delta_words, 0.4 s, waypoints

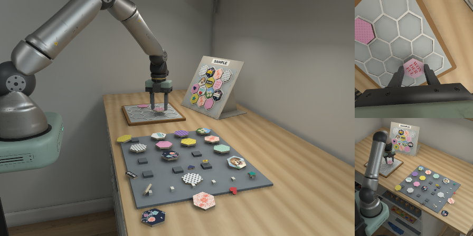R -81 363 1229, 0 100 0, 97 0 -23, 49. Camera 1230, 0 32 95, 100 0 0

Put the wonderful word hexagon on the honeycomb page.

R down 8 away 2 tipaway 0 close 7
